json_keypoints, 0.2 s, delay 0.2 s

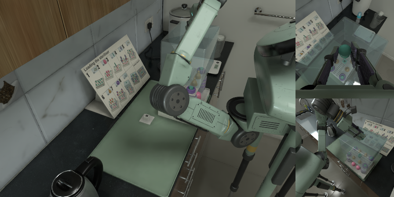R 454 -275 1313, 29 -64 -71, -91 -41 0, 32. Base. Camera 407 678 1701, 20 -75 -64, -97 -24 -2
{"arm": {"points": [419.1, -198.4, 1398.4, 477.4, -264.9, 1313.3, 430.4, -286.1, 1313.3]}, "base": [0.0, 0.0, 0.000]}

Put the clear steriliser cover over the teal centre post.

{"arm": {"points": [417.5, -195.8, 1373.9, 471.6, -265.8, 1290.4, 435.2, -282.6, 1290.5]}, "base": [-0.1, -0.1, 0.000]}
